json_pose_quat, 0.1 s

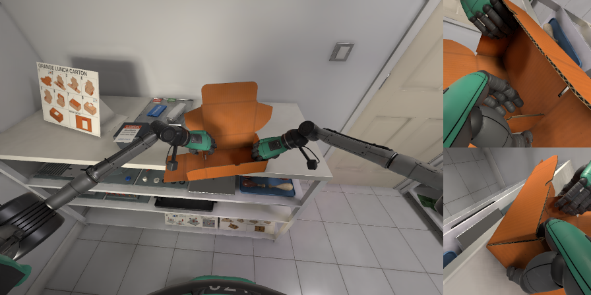R 542 -135 922, 38 10 -92, -24 97 0, 5, tips 15 40 124, 20 60 125, 5 60 124, -12 60 122, -28 64 109. L 541 108 952, 43 8 -90, -19 98 -1, 35, tips 15 -22 124, 21 -72 126, 4 -72 125, -12 -73 121, -28 -75 109. Base. Head 3 43. Camera 93 5 1426, 71 4 -70, 6 -100 0
{"right": {"position": [0.542, -0.135, 0.922], "rotation": [0.200, -0.121, 0.972, 0.025], "gripper": 0.005, "thumb": [0.015, 0.040, 0.124], "index": [0.020, 0.060, 0.125], "middle": [0.005, 0.060, 0.124], "ring": [-0.012, 0.060, 0.122], "little": [-0.028, 0.064, 0.109]}, "left": {"position": [0.541, 0.108, 0.952], "rotation": [0.225, -0.097, 0.970, 0.017], "gripper": 0.035, "thumb": [0.015, -0.022, 0.124], "index": [0.021, -0.072, 0.126], "middle": [0.004, -0.072, 0.125], "ring": [-0.012, -0.073, 0.121], "little": [-0.028, -0.075, 0.109]}, "base": [0.000, 0.000, 0.000], "head": [0.058, 0.752]}

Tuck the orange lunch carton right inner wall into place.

{"right": {"position": [0.541, -0.136, 0.918], "rotation": [0.197, -0.120, 0.973, 0.024], "gripper": 0.000, "thumb": [0.019, 0.049, 0.121], "index": [0.021, 0.055, 0.123], "middle": [0.005, 0.058, 0.123], "ring": [-0.013, 0.058, 0.121], "little": [-0.028, 0.065, 0.109]}, "left": {"position": [0.542, 0.108, 0.952], "gripper": 0.030, "thumb": [0.015, -0.025, 0.124], "index": [0.021, -0.067, 0.126], "middle": [0.004, -0.068, 0.125], "ring": [-0.012, -0.069, 0.121], "little": [-0.028, -0.070, 0.109]}}
